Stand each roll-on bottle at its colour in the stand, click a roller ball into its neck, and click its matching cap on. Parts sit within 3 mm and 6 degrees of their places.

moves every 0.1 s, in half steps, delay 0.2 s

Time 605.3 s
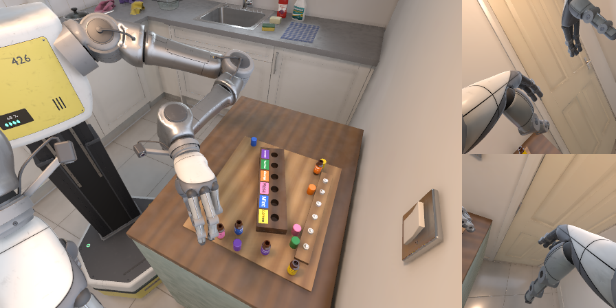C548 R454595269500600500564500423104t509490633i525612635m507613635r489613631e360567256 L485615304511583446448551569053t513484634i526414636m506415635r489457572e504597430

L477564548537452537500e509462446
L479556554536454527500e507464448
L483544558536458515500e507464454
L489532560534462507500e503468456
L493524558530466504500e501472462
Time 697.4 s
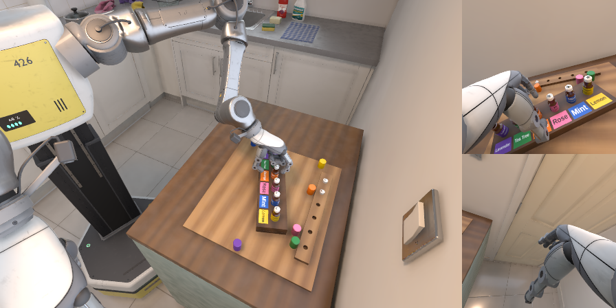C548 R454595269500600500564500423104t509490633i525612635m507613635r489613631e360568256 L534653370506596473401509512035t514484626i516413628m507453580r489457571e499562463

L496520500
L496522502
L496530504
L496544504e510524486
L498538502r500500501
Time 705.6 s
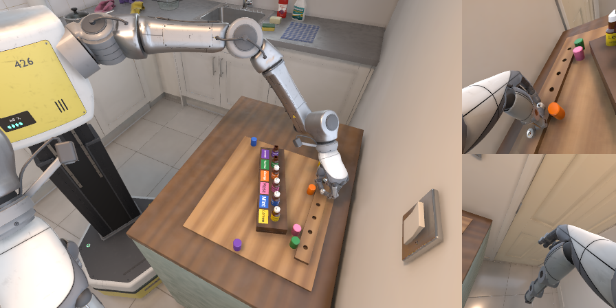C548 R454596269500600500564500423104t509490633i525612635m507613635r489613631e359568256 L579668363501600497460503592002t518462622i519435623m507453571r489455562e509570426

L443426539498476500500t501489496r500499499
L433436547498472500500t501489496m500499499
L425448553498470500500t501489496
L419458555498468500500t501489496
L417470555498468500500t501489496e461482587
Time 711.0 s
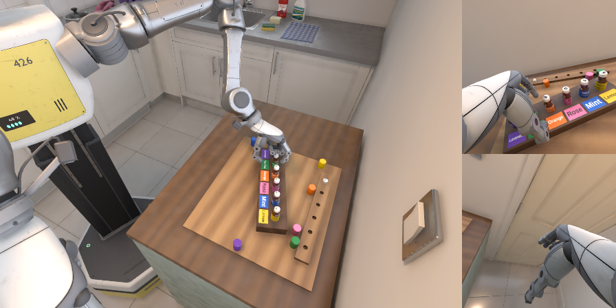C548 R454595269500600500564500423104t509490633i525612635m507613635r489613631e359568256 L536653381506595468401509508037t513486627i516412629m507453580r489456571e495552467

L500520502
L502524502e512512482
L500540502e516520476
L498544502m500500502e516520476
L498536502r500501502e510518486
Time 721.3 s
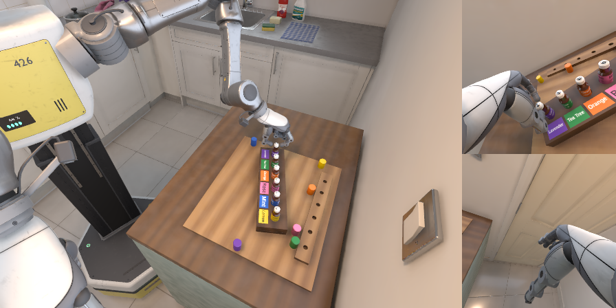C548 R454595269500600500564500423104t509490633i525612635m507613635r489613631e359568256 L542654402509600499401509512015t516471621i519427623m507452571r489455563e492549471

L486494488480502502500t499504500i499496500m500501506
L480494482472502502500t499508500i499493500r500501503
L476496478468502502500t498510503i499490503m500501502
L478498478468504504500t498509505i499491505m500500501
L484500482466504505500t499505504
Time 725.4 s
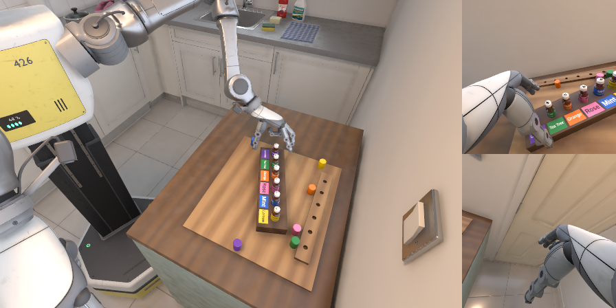C548 R454595269500600500564500423104t509490633i525612635m507613635r489613631e359568256 L538649394508594467402513512103t509509633i525389635m507390635r489457572e488547477

L496496500t501491501i500505500m500507500
L496494502t502489501i500508500m500510500
L496490504502500500500t502489500i500509500m500510500
L494486508506502500500t502490500i500509500m500510500
L490482516508504502500t502490500i500510500m500510500
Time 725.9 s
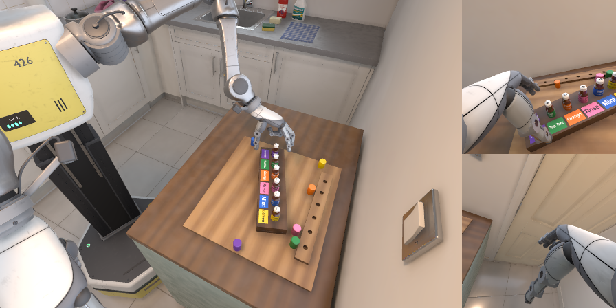C548 R454595269500600500564500423104t509490633i525612635m507613635r489613631e359568256 L537648394508594467402513512091t510501634i525394635m507394635r489457572e487547477

L486482524510504502500t502490500i500510500m500511500
L482484532510506502500t502489500i500511500m500511500
L481488536512506502500t502490500i500511500m500511500
L481492540512506502500t501491500i500511500m500511500
L481496540512504502500t500498500i500505500m500505500
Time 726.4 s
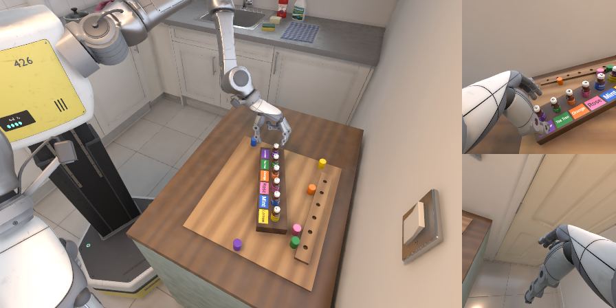C548 R454595269500600500564500423104t509490633i525612635m507613635r489613631e359568256 L535645400506596474402510516058t513485634i525410635m507412635r489457572e483543481

L481500540512504504500t500498500i500505500m500504500
L481504540512506504500t500498500i500502500r500500499
L481508538512506502500t501484497i499508499m500509498r500500497
L481510538512504502500t500499500i500501500m501500500r500500499
L483516536512504502500m500498500r500500501
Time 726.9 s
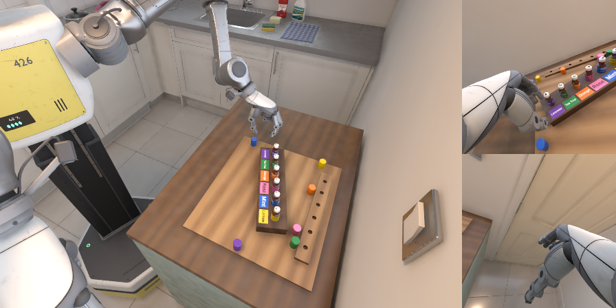C548 R454595269500600500564500423104t509490633i525612635m507613635r489613631e359568256 L531645411502599484403506522040t514478634i525421635m507422635r489457572e477539486

L485520534510506502500
L484524530510504500500
L486526526510504500500
L488526520508504502500
L490526514
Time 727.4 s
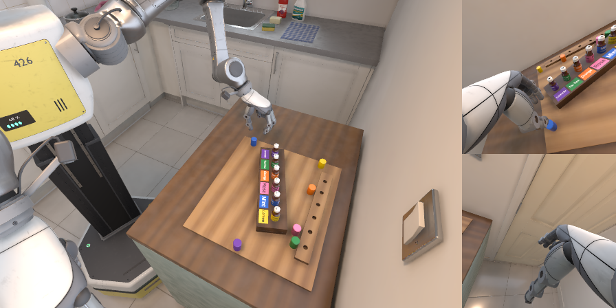C548 R454595269500600500564500423104t509490633i525612635m507613635r489613631e359568256 L527650420501600494404503526038t514476634i525422635m507422635r489457571e475538487

L492524510504502500500
L494522506
L496518504502500500500
L496514502502500500500
L496508502
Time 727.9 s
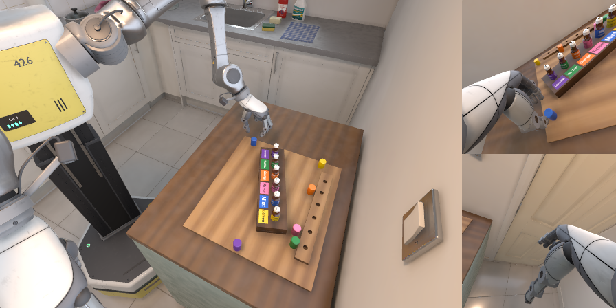C548 R454595269500600500564500423104t509490633i525612635m507613635r489613631e359568256 L525657424500600499404501529038t514476634i525422635m507422635r489457572e478540485

L498506502
L498504500
L496502500
L496500500
hold
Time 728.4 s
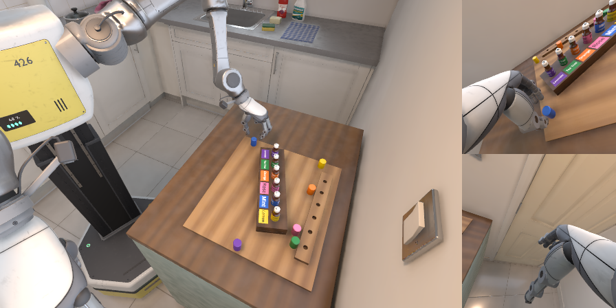C548 R454595269500600500564500423104t509490633i525612635m507613635r489613631e359568256 L525660424500600500404500529038t514476634i525422635m507422635r489457572e480542484

hold
L496510500t500498500i500501500m500501500
L496520500502500500500t501495500i500505500m500504500
L498528500
L498528500t501496500i500505500m500505500
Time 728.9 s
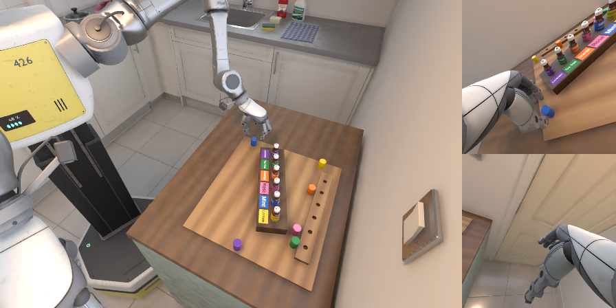C548 R454595269500600500564500423104t509490633i525612635m507613635r489613631e359568256 L525663424500600500404500529034t514474634i525424635m507424635r489457572e482543483

L498520500t500497500i500505500m500504500
L498510500t500497500i500505500m500504500
Lt500497500i500505500m500505500
L496500500t501497500i500505500m500505500
Lt501497500i500505500m500505500
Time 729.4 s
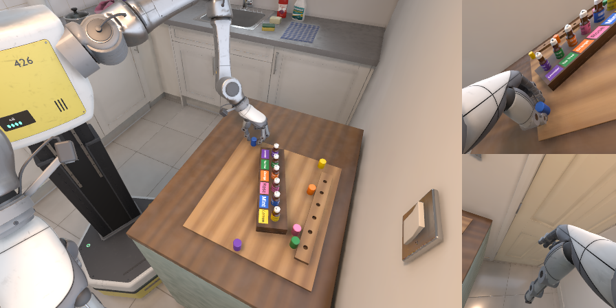C548 R454595269500600500564500423104t509490633i525612635m507613635r489613631e359568256 L525668424500600500404500529022t515469634i525432635m507430635r489457572e484546481

Lt500501500i500500499m500505500
Li500499500m500505500
Lt501494499i500504499m500501499r500500499
Lt501487497i499507499m500502498r500500497
L498496502t501490498i499505499m500500499
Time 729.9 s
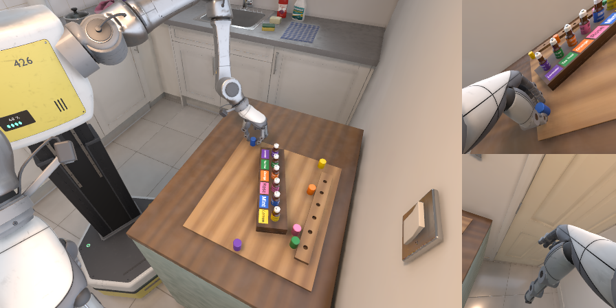C548 R454595269500600500564500423104t509490633i525612635m507613635r489613631e359568256 L525668424500600501404500529019t515470634i526433635m507436636r489457572e485546481

L498490500t501491498i499505499m500503499r500500497
L498482496t501490497i499506498m500504498r500500497
L500462476t501489497i499507498m500505498r500500497
L503444454500498500500t501488497i499508498m500505498r500500497
L507438430t501489497r500499497
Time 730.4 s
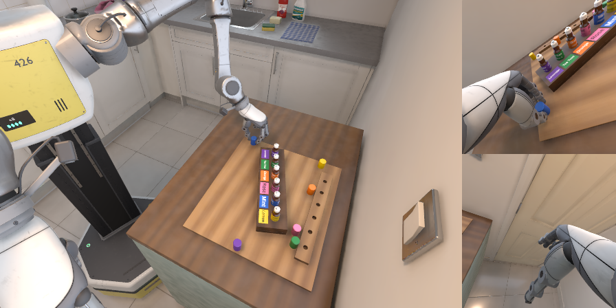C548 R454595269500600500564500423104t509490633i525612635m507613635r489613631e359568256 L525664422500600500404500529016t516467634i526435636m507435635r489456566e483545481

L511442412500496498500t501489497r500499497
L513448402t501488497r500499497
L513452400t501487497i498508497m500506498
L510456398500498500500t501486496r500499498e545514443
L510460396500496498500t501486496e549512433
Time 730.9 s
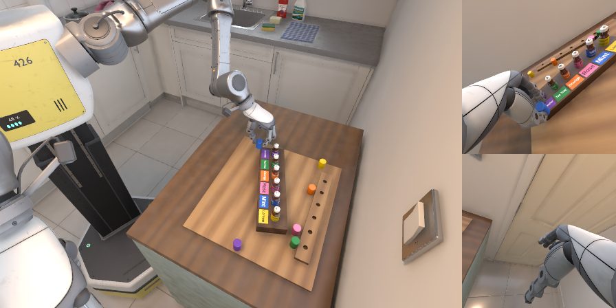C548 R454595269500600500564500423104t509490633i525612635m507613635r489613631e359568256 L528651402500600500404500527016t516467634i526435636m507435635r489455562e486545478

L512462394500496498500t501486496r500498499e549512425
L512468396500496498500t501485496e547512419
L514470394t502485496
L512476394500498498500
L511484400500496498500
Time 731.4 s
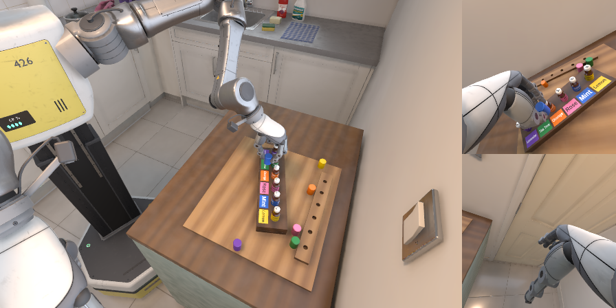C548 R454595269500600500564500423104t509490633i525612635m507613635r489613631e360568256 L533641372501600500403501524016t516467634i526435636m507435635r489453560e499549457

L511492408t502484496i498509497m499506497
L507504430498498498500t502484495m499507497
L503514456t502484495
L500514480t502484495
L498508494t502484496
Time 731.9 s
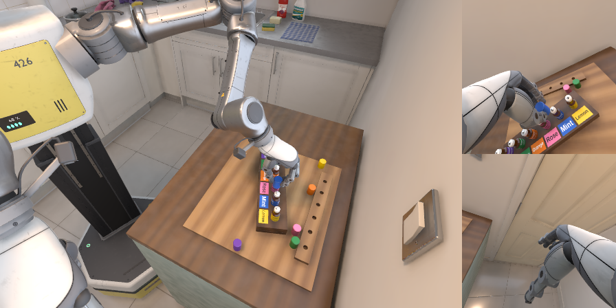C548 R454595268500600500564500423104t509490633i525612635m507613635r489613631e360568256 L536641352501600500402501521015t516467634i526435636m507436635r489453560e506552440

Lt502484496
Lt502484496i498510497
Lt502484495
L498498500t502484495
Lt502484495m500506498
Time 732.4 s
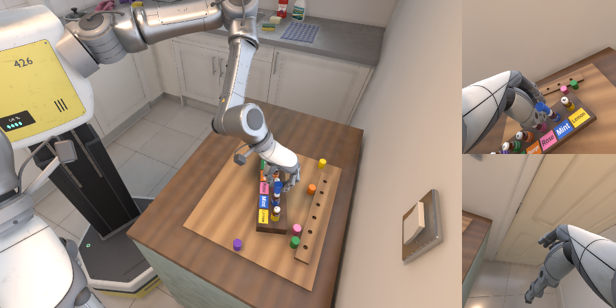C548 R454595269500600500564500423104t509490633i525612635m507613635r489613631e360568256 L536643350501600500402501521015t516467634i526435636m507436635r489453560e506554437

L500502502496498502500t502484495e500496496
L500506502492498502500t501484495
L500512502494500502500t501485495
L498520502t501485495
L498524500498500500500t501485495
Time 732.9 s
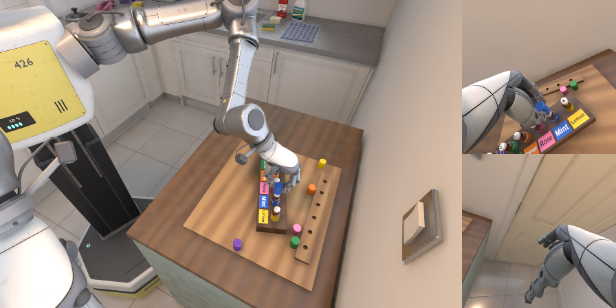C548 R454595269500600500564500423104t509490633i525612635m507613635r489613631e360568256 L536644350500600496402501521015t516467634i526435636m507435635r489453560e506554438

L498524500t501485495
L496520500t501485495
L496512500t501485496
L496504500t501485496
Lt501485496
